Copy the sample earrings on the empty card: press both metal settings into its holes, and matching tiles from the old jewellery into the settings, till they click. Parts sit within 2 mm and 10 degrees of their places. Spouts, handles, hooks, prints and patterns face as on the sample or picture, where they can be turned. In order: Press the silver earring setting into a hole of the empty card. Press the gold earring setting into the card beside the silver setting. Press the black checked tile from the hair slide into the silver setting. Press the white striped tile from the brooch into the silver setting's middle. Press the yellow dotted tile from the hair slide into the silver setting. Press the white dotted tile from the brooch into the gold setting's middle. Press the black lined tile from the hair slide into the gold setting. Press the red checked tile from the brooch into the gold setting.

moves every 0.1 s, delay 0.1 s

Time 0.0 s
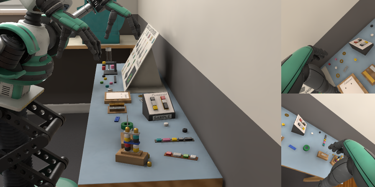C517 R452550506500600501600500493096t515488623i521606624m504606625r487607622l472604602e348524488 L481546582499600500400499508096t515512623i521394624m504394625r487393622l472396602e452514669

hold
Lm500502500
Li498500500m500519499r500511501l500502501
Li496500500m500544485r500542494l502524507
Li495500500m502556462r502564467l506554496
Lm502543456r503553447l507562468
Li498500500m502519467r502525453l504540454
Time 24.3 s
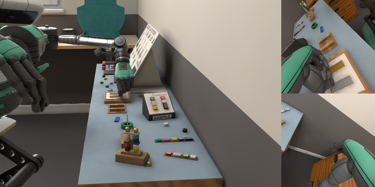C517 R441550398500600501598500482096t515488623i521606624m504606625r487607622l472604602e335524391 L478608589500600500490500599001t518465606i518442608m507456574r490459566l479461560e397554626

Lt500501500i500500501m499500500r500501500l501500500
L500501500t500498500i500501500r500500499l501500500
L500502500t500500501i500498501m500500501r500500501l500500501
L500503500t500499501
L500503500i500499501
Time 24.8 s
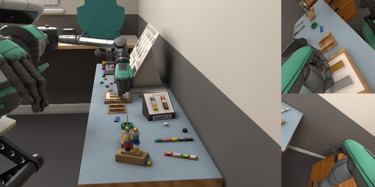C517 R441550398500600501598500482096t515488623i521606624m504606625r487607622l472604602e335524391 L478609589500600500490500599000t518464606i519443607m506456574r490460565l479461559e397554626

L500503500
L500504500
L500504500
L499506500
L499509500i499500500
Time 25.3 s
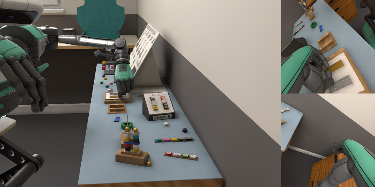C517 R441550398500600501598500482096t515488623i521606624m504606625r487607622l472604602e335524391 L478610589500600500489500599000t518464606i519443607m506456574r490460566l479461560e397554626

L500511500
L500511500
Lt500498500i500502501m500500499r500500499l500500499
Lt501495499i501504500m500500497r500500497l501500497
L500510501t501493498i501505499
Lm500500497r500500497
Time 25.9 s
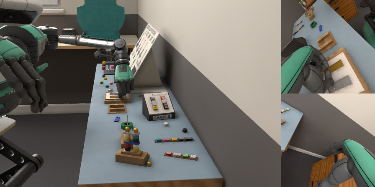C517 R441550398500600501598500482096t515488623i521606624m504606625r487607622l472604602e336524391 L478611588501600500489500599000t517464605i519444606m507456573r490460565l479461559e398554626

L499508502t500497500m500500497r500500497l501499497
L499504503t500500501i500501501m500500497
L499501503m500500497r500500497
L499496502t500501502m500500497r500500497l500500498
L499492501i499500502m500500497l500500498e498503500
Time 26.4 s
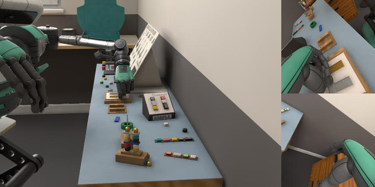C517 R441550398500600501598500482096t515488623i521606624m504606625r487607622l472604602e336524391 L478611588500600500490500599000t518459603i520446604m507456568r491460560l480460554e398554626

Lt500504503i499496503m500500506r500500503l500501502
Lm500502506l500501503
L500499500m500500503
Lm500500502r499500502l500500502
Lm500500502r499500502l500500502
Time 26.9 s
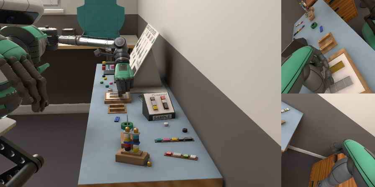C517 R441550398500600501598500482096t515488623i521606624m504606625r487607622l472604602e336524391 L478609589500600500490500599000t518463606i519442608m507457571r491460562l479461556e397555626

L500497500t499504500i499497500m500500502
L500488499t500507500i499494500m500499502r500500502l500500502
L501480493r500500502
L502475479500500499500t500504500l500500502
L505477464500500498500
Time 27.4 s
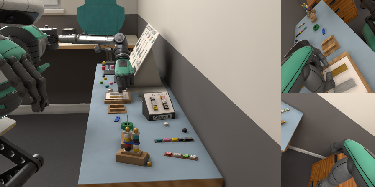C517 R441550398500600501598500482096t515488623i521606624m504606625r487607622l472604602e336524391 L478603587500600500489500599008t518469606i518437608m507456574r490460565l478461559e397554626

L508485452
L511494445500500499500
L514499443500500498500
R500499500 L517500443
L519499444500500498500
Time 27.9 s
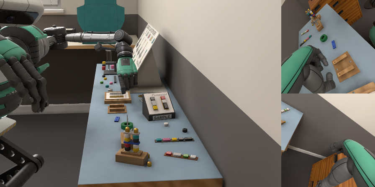C517 R441550398500600501598500482096t515488623i521606624m504606625r487607622l472604602e336524391 L483598562503600501490500599009t517470606i518436608m507456574r490460566l478461560e407554625

L521499445500500498500
L523500446500500497500
L525500447500500497500e547498480
L528500448500500497500
L531499449
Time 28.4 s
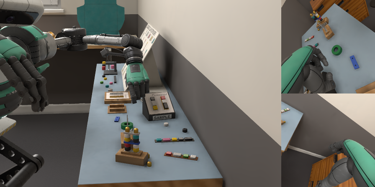C517 R441550398500600501598500482096t515488623i521606624m504606625r487607622l472604602e336524391 L494598534506600501490500599009t517470606i518436608m507456574r490460566l478461560e430554618

L533500450500500497500
L535500452
L537500454500499497500e539497461
L539500455500499497500e536496457
L541500457500500497500e533497454
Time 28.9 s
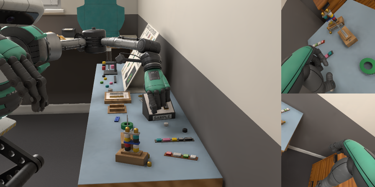C517 R441550398500600501598500482096t515488623i521606624m504606625r487607622l472604602e336524391 L511598510509600501490500599009t517470606i518436608m507456574r490460566l478461560e452553600

L540503460500500497500e528501454
L538513466e523506456
L533521473500500497500e517509462
L521526484
L510524493
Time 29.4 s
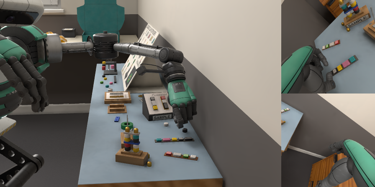C517 R441550398500600501598500482096t515488623i521606624m504606625r487607622l472604602e336524391 L529604491512599502490500599009t517470606i518436608m507456574r490460566l478461560e465554578

L504515500
hold
hold
hold
L499505500
L498510500
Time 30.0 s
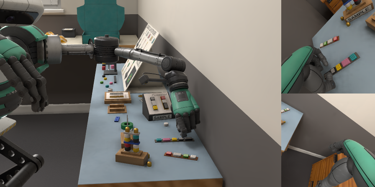C517 R441550398500600501598500482096t515488623i521606624m504606625r487607622l472604602e336524391 L530609491513599501490500599009t517470606i518436608m507456574r490460566l478461560e466557575

L498512500
L499509500
L500505500
hold
hold
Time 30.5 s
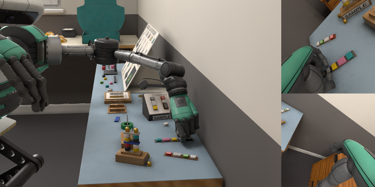C517 R441550398500600501598500482096t515488623i521606624m504606625r487607622l472604602e336524391 L530614491513599502490500599009t517470606i518436608m507456574r490460566l478461560e466559575

Lt500497500i500503500
Lt500495500i501505500
Li501505500
Li501505500
Li500505500
Lt500502499i500501499
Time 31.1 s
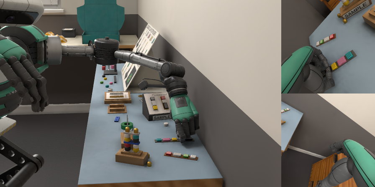C517 R441550398500600501598500482096t515488623i521606624m504606625r487607622l472604602e336524391 L530614491513599501490500599003t517466607i519441608m507456574r490460566l478461560e466559575

Lt500499498i500503498m500500498r500500499l501500498
Lt501496497i501504497m500500497r500500497
Li501505497l501499497
Lt500494498i501507497m500500497r500500497
Lm500500497r500500497l501500497
